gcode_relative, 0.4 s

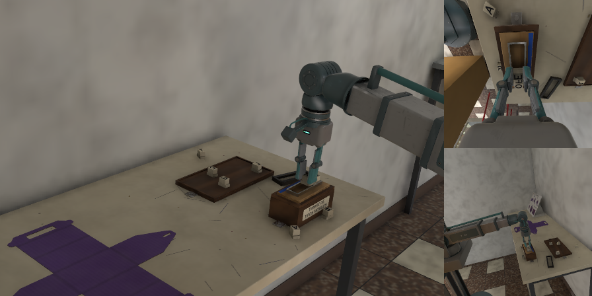R 656 -96 98, 0 0 -100, 100 1 0, 18. Base. Camera 19 989 659, 59 -71 -38, -75 -66 8

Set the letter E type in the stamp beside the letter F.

G91 G1 X0.2 Y-1.4 Z-6.3 A0.0 B0.0 C0.0 S12.8
